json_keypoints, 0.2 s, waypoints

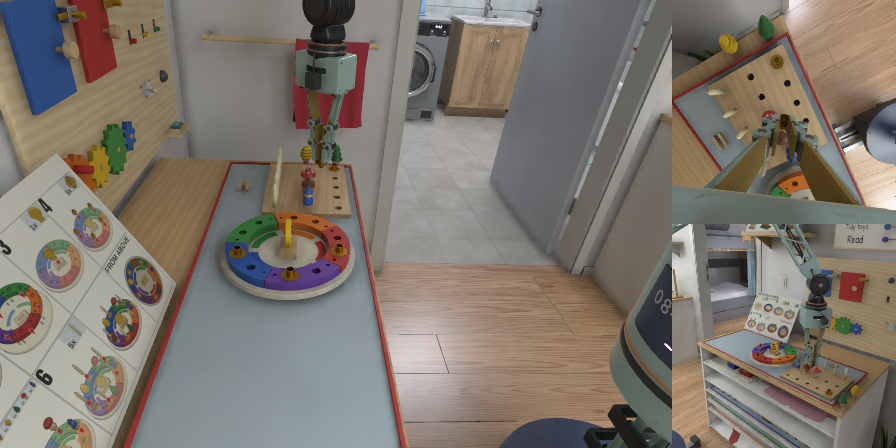R 627 -610 125, 0 -1 -100, -82 57 -1, 14. Base. Camera 669 435 557, -7 -85 -52, -100 5 6
{"arm": {"points": [627.3, -609.2, 245.1, 641.4, -620.2, 125.2, 613.3, -600.6, 125.0]}, "base": [0.0, 0.0, 0.000]}

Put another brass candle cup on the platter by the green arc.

{"arm": {"points": [659.8, -559.2, 246.1, 671.1, -567.3, 126.1, 648.2, -551.4, 126.1]}, "base": [0.1, 0.1, 0.000]}
